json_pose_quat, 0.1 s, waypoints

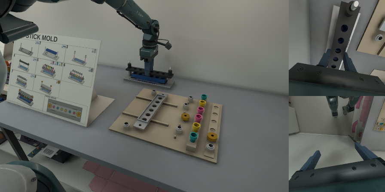R 316 -155 492, 0 0 -100, 0 100 0, 110. L 202 753 60, -2 1 -100, -32 -95 0, 40. Base. Camera 246 -42 425, -7 84 -54, 100 8 0
{"right": {"position": [0.316, -0.155, 0.492], "rotation": [0.000, 0.000, 1.000, 0.001], "gripper": 0.110}, "left": {"position": [0.202, 0.753, 0.060], "rotation": [0.002, -0.987, 0.162, 0.010], "gripper": 0.040}, "base": [0.000, 0.000, 0.000]}

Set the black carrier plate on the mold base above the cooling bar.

{"right": {"position": [0.317, -0.154, 0.492]}, "left": {"position": [0.202, 0.753, 0.055], "rotation": [-0.003, -0.992, 0.127, 0.007], "gripper": 0.029}, "base": [0.000, 0.000, 0.001]}
